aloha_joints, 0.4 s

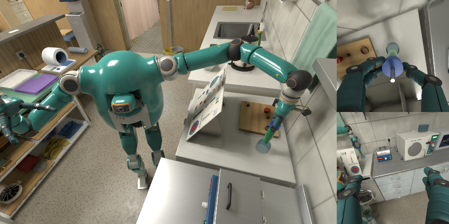R joints 28 54 47 131 -69 93 -87, 329 -279 373, 54 76 -37, 80 -60 -6, 126, tips 0 -75 146, 12 74 147, -12 74 147. L joints 61 103 -57 72 -75 89 -60, 371 644 183, 0 1 -100, 68 -73 -1, 32, tips 0 26 145, 12 -24 147, -12 -23 147. Torso joints 481. Base. Camera 791 148 777, -71 6 -70, 15 99 -7
[1.068, 1.806, -0.996, 1.262, -1.306, 1.552, -1.049, 0.26, 0.000, 0.026, 0.145, 0.012, -0.024, 0.147, -0.012, -0.023, 0.147, 0.489, 0.946, 0.819, 2.282, -1.208, 1.627, -1.526, 1.00, 0.000, -0.075, 0.146, 0.012, 0.074, 0.147, -0.012, 0.074, 0.147, 0.481, 0.000, 0.000, 0.000]

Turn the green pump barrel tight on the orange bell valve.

[1.047, 1.798, -0.988, 1.254, -1.300, 1.543, -1.347, 0.12, 0.000, -0.006, 0.130, 0.012, 0.002, 0.137, -0.012, 0.001, 0.138, 0.492, 0.948, 0.816, 2.283, -1.209, 1.624, -1.523, 1.00, 0.000, -0.075, 0.146, 0.012, 0.074, 0.147, -0.012, 0.074, 0.147, 0.481, 0.000, 0.000, 0.000]
